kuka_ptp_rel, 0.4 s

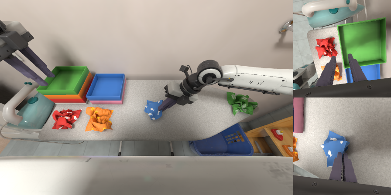R joints 82 50 -94 120 -91 59 -112, 380 -75 911, 1 44 -90, 0 -90 -44, 4. L joints 113 70 -96 101 -79 104 -58, 420 390 1078, 0 0 -100, 100 -1 0, 36. Torso joints 387. Base. Head 0 55. Camera 142 0 1345, 57 0 -82, 0 -100 0

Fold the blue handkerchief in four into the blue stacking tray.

R: PTP_REL {A1 -0.38, A2 4.69, A3 0.49, A4 0.65, A5 1.99, A6 0.48, A7 -4.66}
R: GRIP(0.2)
